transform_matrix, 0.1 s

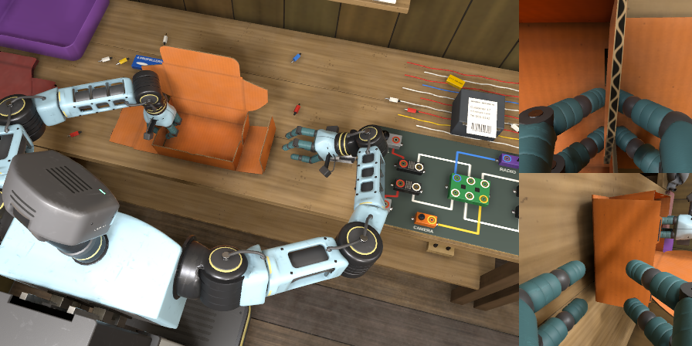R 496 -273 72, -2 88 -47, -1 47 88, 32, tips 19 -24 131, 19 24 131, -19 24 131, -19 -24 131. L 488 97 17, 3 0 -100, 0 100 0, 0, tips 18 8 130, 19 -6 129, -19 -1 128, -19 13 130. Base. Camera -65 -378 1181, 38 14 -91, 26 -96 -4
right matrix: -1.000 -0.012 -0.015 0.496 -0.019 0.472 0.882 -0.273 -0.004 0.882 -0.472 0.072; gripper: 0.032; thumb: 0.019 -0.024 0.131; index: 0.019 0.024 0.131; middle: -0.019 0.024 0.131; ring: -0.019 -0.024 0.131
left matrix: -1.000 -0.002 0.030 0.488 -0.002 1.000 -0.002 0.097 -0.030 -0.002 -1.000 0.017; gripper: 0.000; thumb: 0.018 0.008 0.130; index: 0.019 -0.006 0.129; middle: -0.019 -0.001 0.128; ring: -0.019 0.013 0.130
base: 0.000 0.000 0.000

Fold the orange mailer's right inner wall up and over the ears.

right matrix: -1.000 -0.005 -0.019 0.496 -0.019 0.513 0.858 -0.263 0.006 0.858 -0.513 0.061
left matrix: -0.999 0.001 0.033 0.487 0.001 1.000 -0.001 0.098 -0.033 -0.001 -0.999 0.009; thumb: 0.019 -0.001 0.127; index: 0.019 0.007 0.124; middle: -0.019 0.006 0.125; ring: -0.019 0.003 0.125
